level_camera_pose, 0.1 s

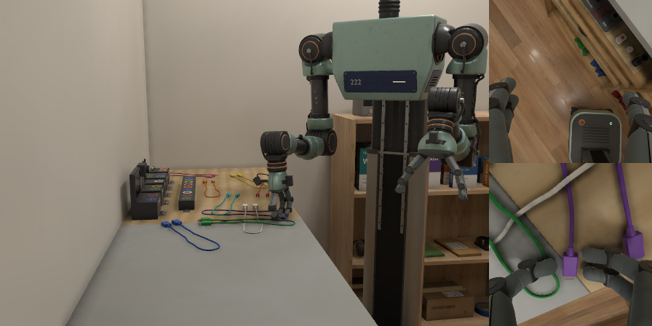R 106 427 1455, 7 100 -4, 43 1 90, 27, tips 0 -23 130, 12 21 131, -12 21 131. L 452 278 1172, -22 91 -34, -83 0 55, 126, tips 0 75 145, 12 -74 147, -12 -74 147. Base. Camera 1228, 0 17 99, 100 1 0
R527607614507600496543501590027t500500500i500500500m500500500 L613570543478591466417500555126t500500500i500500500m500500500 B500500500

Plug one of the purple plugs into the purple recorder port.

R526608614507600497544500590017t500505500i500495499m500495500
